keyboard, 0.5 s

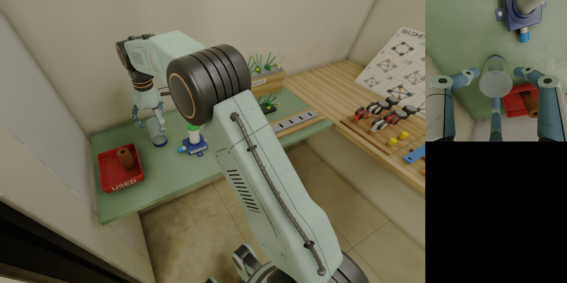R -213 478 540, 1 100 -1, -30 -1 -95, 70, tips 0 -42 147, 38 21 146, -38 22 147. Camera 583, 0 73 68, 100 0 0

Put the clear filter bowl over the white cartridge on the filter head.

> d1 f17 x17 thumb 0 9 0 index -6 -3 0 middle 8 -4 0
